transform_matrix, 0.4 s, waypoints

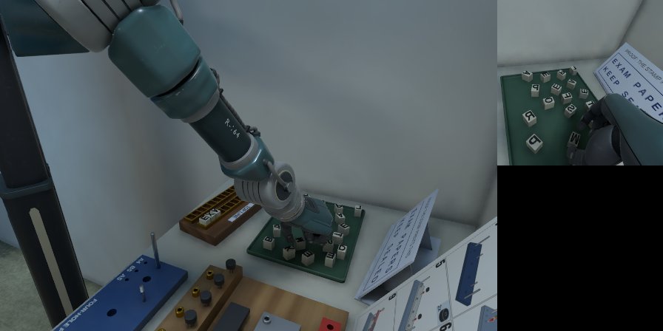R 341 -465 39, 10 33 -94, 95 -31 0, 15, tips 15 26 124, 15 68 125, 6 43 74, -10 40 66, -22 39 60. Base. Camera -39 -849 439, 51 76 -41, 82 -57 -2
matrix: 0.294 0.950 0.102 0.341 0.893 -0.311 0.325 -0.465 0.341 -0.005 -0.940 0.039; gripper: 0.015; thumb: 0.015 0.026 0.124; index: 0.015 0.068 0.125; middle: 0.006 0.043 0.074; ring: -0.010 0.040 0.066; little: -0.022 0.039 0.060
base: 0.000 0.000 0.000

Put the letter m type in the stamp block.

matrix: 0.290 0.952 0.100 0.344 0.895 -0.306 0.325 -0.466 0.340 -0.005 -0.941 0.023; gripper: 0.013; thumb: 0.015 0.028 0.124; index: 0.015 0.066 0.125; middle: 0.006 0.044 0.073; little: -0.022 0.039 0.059
